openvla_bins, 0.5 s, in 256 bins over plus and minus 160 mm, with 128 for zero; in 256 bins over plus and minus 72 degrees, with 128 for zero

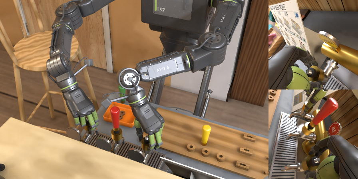R -161 115 1153, 3 76 65, 64 48 -59, 34, tips 15 23 124, 24 72 126, 6 71 126, -10 41 66, -22 40 59. L 40 171 1081, 2 76 65, -65 -48 58, 34, tips 15 -23 125, 24 -71 125, 6 -72 125, -10 -40 66, -22 -39 60. Base. Camera 985, -2 -76 -65

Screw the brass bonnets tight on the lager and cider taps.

128 127 128 129 154 150 42 130 142 124 127 120 126 128 121 125 128 128 126 129 128 126 129 128 129 129 152 150 38 130 105 119 127 139 125 127 139 123 128 128 126 129 127 125 128 128 128
